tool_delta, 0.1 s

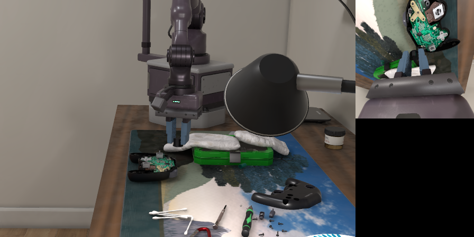R 12 360 1275, 0 100 0, -97 0 24, 20. Camera 437, 1 24 97, 100 -3 0

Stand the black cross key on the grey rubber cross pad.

R506528496500500484497
